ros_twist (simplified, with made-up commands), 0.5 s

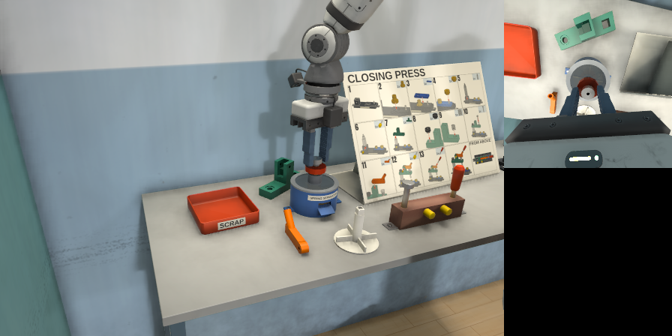R 523 13 114, 1 0 -100, -36 -93 0, 32. Camera 229 680 408, 51 -76 -40, -83 -56 0

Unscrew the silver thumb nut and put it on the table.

twist: {linear: {x: 0.001, y: 0.000, z: 0.000}, angular: {x: 0.01, y: 0.01, z: -1.98}}
gripper: {position: 0.032}
